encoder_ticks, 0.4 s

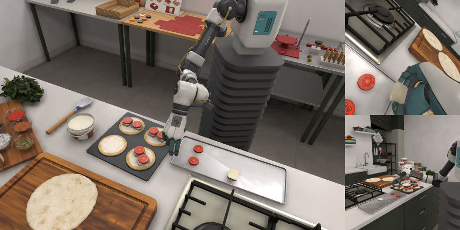R joints 16 30 92 15 -74 25, 514 -450 61, 0 0 -100, 91 -41 0, 43, tips 15 17 124, 24 75 125, 7 75 125, -10 41 61, -22 40 55. Torso joints 449. Base. Camera 1139 -579 758, -76 12 -64, 11 99 6
2232,2391,3092,2217,1210,2328,43,15,17,124,24,75,125,7,75,125,-10,41,61,-22,40,55,449,0,0,2048

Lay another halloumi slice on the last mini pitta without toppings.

2181,2550,3041,2349,1289,2377,28,15,21,123,24,75,125,7,73,124,-10,41,61,-21,40,55,449,0,0,2048
